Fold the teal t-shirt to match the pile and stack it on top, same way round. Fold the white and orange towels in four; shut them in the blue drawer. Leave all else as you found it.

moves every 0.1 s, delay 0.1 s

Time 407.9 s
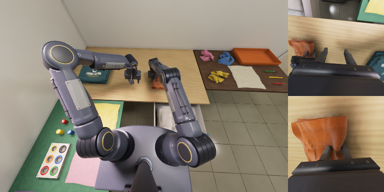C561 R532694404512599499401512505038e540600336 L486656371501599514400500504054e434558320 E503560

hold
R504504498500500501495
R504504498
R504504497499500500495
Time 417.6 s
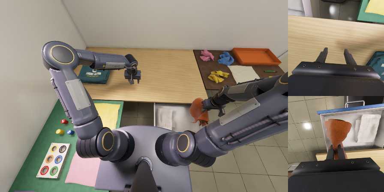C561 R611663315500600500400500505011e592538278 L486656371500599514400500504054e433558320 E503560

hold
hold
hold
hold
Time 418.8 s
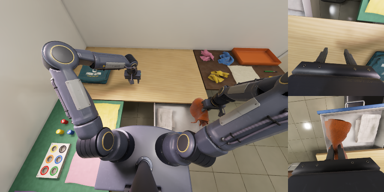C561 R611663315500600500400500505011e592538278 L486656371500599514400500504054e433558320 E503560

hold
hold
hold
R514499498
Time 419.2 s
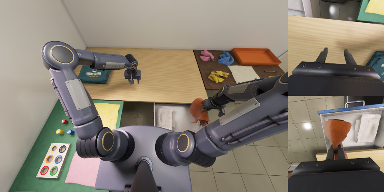C561 R611663315500600500400500505011e592538278 L486656371500599514400500504054e433558320 E503560

R529499497
R535499497
R533500497
R530499497
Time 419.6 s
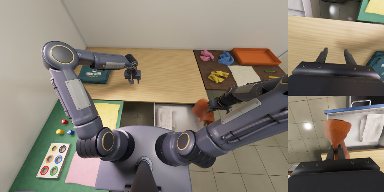C561 R622663314499600499400499505011e595540279 L486656371500599514400500504054e433558320 E503560

R528499497
R526499497
R523500498
R522502498
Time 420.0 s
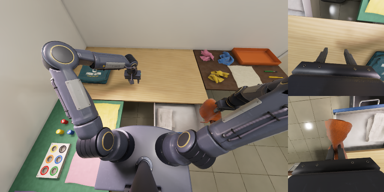C561 R634664313499600499400499504011e599543280 L486656371500599514400500504054e433558320 E503560

R521505498
R520510498
R518514498
R513516498
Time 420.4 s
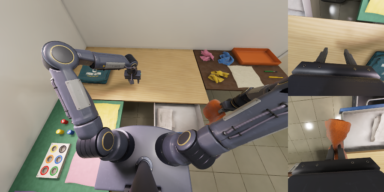C561 R643667313499600499400499505011e604547282 L486656371500599514400500504054e433558320 E503560

R509516499
R503517499500500498500
R500519499500500497500
R497521499500500497500
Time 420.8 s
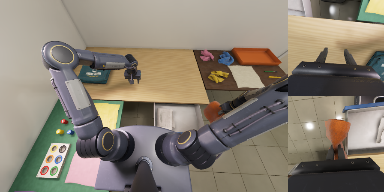C561 R646675313501600499400501504011e608552286 L486656371500599514400500504054e433558320 E503560

R497521499500500497500
R497519499500500496500
R496516500500500496500
R494511500500500496500
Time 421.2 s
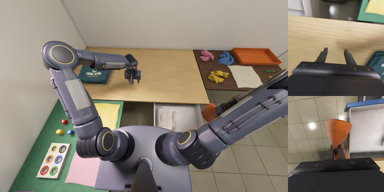C561 R645684313506600499400506505011e610557292 L486656371500599514400500504054e433558320 E503560

R490508499500500496500
R487506500500500495500
R484504500500500495500
R481504500500499495500
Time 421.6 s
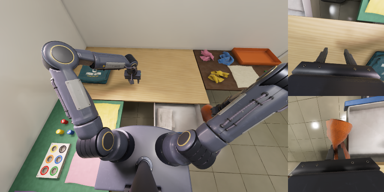C561 R641687313512599499401512505011e608557295 L486656371500599514400500504054e433558320 E503560

R479504500500499495500
R479504500500500495500
R479505501500500495500
R481505501499500494500
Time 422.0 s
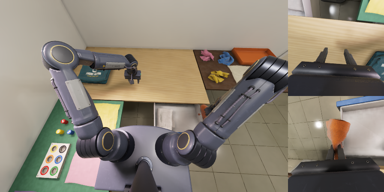C561 R633689313519598499402519504010e601557302 L486656371500599514400500504054e433558320 E503560

R482505500499500494500
R489502500500500496500
hold
hold
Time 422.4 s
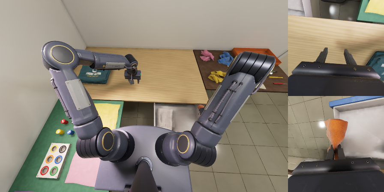C561 R628691314525597499403525504010e592559311 L486656371500599514400500504054e433558320 E503560

hold
hold
hold
R499499499
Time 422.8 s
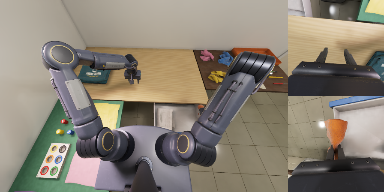C561 R628691314525597499403525504010e591559311 L486656371500599514400500504054e433558320 E503560

hold
hold
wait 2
R491502500500500497500
R484505500500500495500
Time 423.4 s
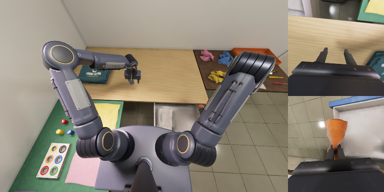C561 R628691314525597499403525504010e591559311 L486656371500599514400500504054e433558320 E503560

R480507501500500494500
R481507500500500494500
R481507500499500493500
R482507500499500493500
